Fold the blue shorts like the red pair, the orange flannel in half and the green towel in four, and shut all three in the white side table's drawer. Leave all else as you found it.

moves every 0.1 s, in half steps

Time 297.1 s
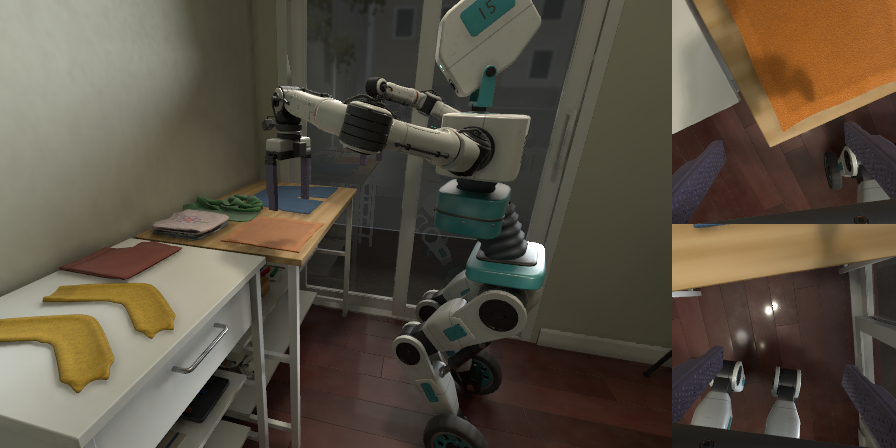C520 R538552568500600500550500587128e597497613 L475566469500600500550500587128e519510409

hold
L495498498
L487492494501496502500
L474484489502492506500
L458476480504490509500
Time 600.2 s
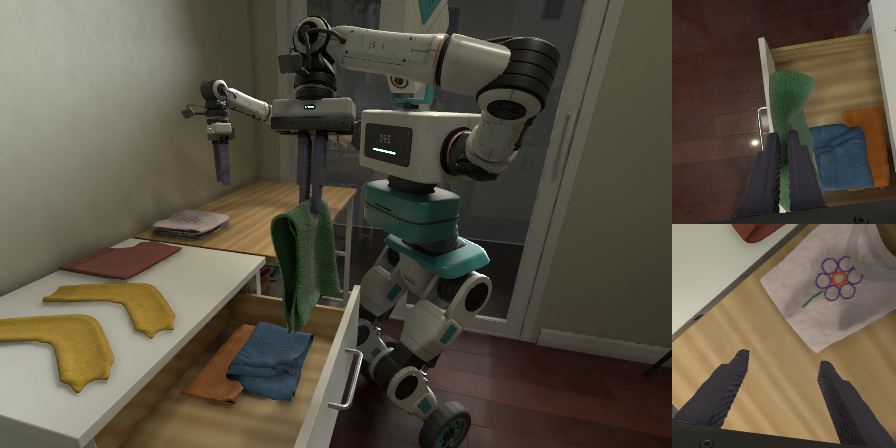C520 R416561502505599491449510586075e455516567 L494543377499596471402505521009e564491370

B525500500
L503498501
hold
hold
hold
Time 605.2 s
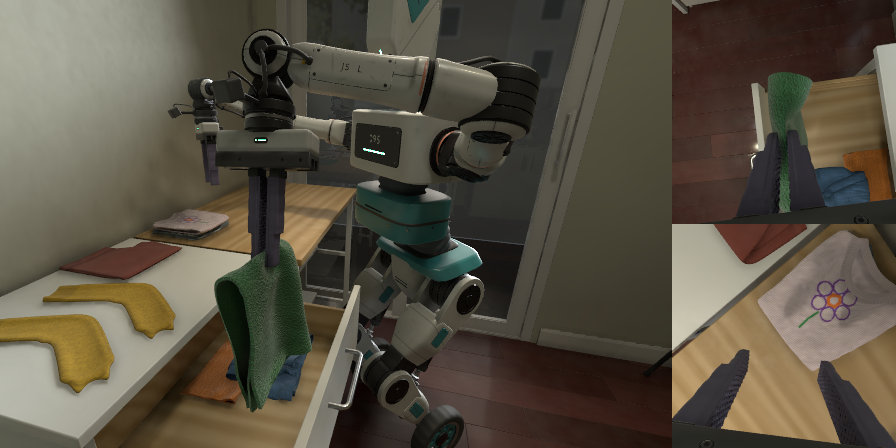C520 R410561499504599491449510586075e449516564 L483554349500596471402506520009e558499364

L496554480499498496500
L498556484499498496500
L501560487499498496500
L505560490499498496500
L506556493
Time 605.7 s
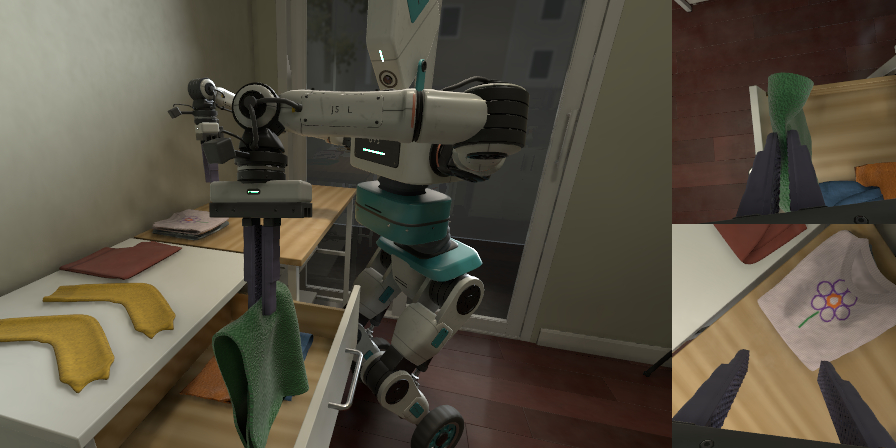C520 R410561499504599491449510586075e449516563 L483570345503595469402510519009e556505363

L507554497499498496500
L507554497499498496500e495514498
L507554497499498496500
L509554496499498496500
L510554498500498496500
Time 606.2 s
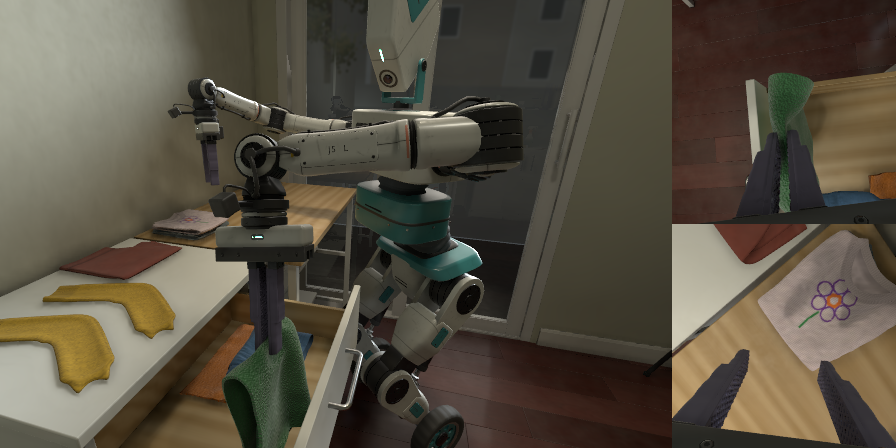C520 R410561499504599491449510586075e449516564 L485583344506595468402512518009e555511362

L513554499500498494500
L511550500
L508542499499498496500
L508528499
L504516500
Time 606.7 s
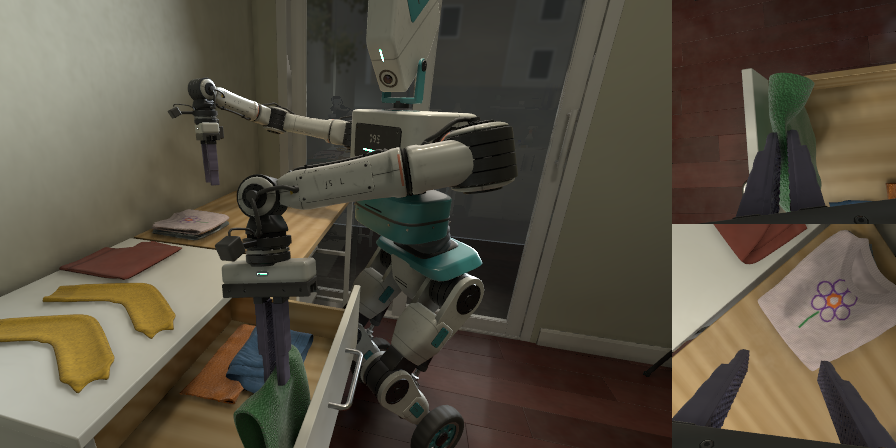C520 R410561499505599491449510586075e449516564 L488597343510594468403516517009e554516361

L503506501
hold
L500500500
hold
L500500500499500498500
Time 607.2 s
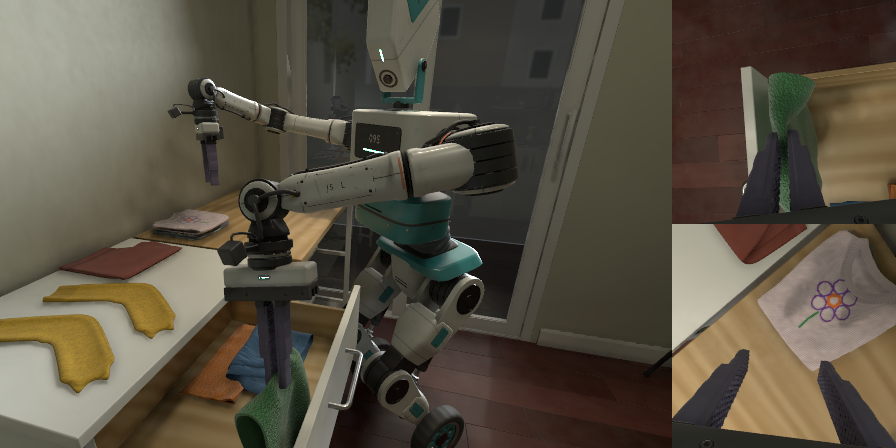C520 R410561499504599491449510586075e449516564 L488598343510594468403516517009e554516361

hold
hold
hold
hold
hold
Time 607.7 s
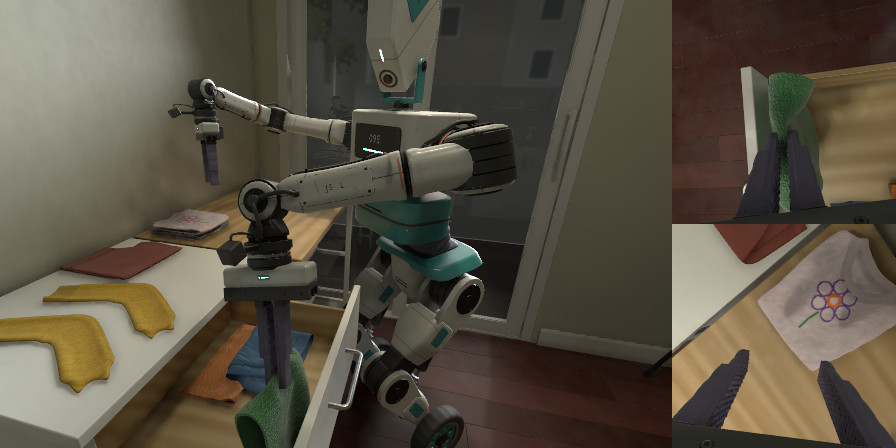C520 R410561499504599491449510586075e449516564 L488598344510594468403517517009e554516361

hold
hold
hold
hold
hold
hold
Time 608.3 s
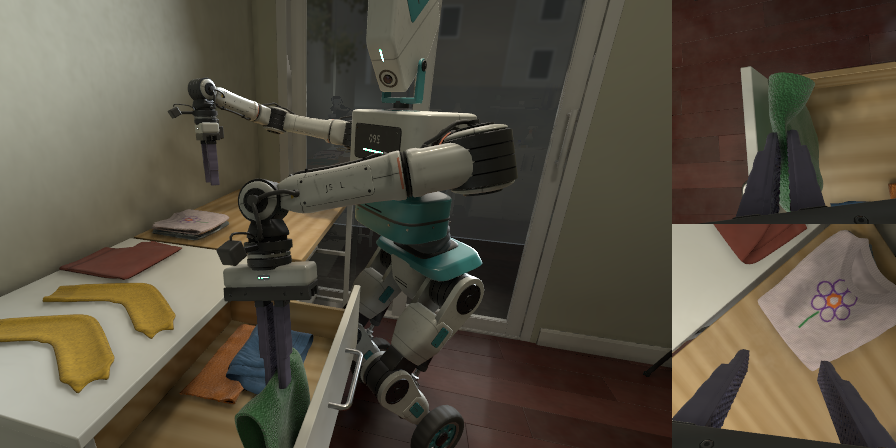C520 R410561499504599491449510586075e449516564 L488598344510594468403516517009e554516361

hold
hold
hold
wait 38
L500502500
L498508501
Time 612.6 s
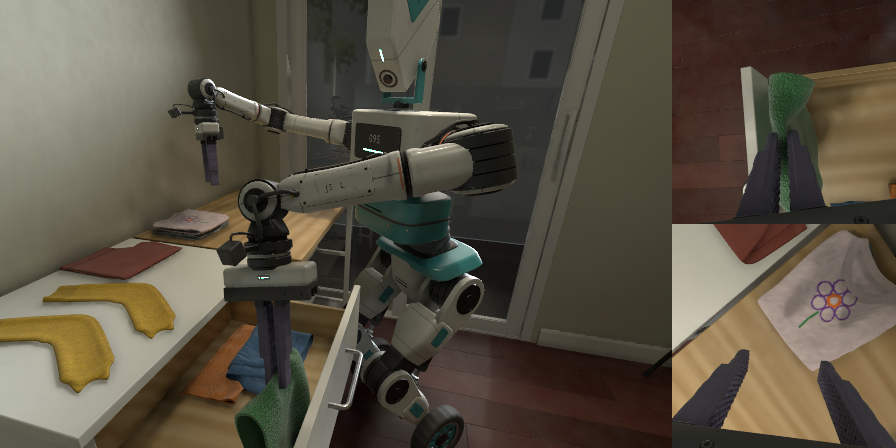C520 R410561499504599491449510586075e449516564 L488598344510594468403516517009e554516361

L496518501
L492524501e487506505
L488524503e483506507
L480522504500500500500e480510508
L474520506501500502500e478512509
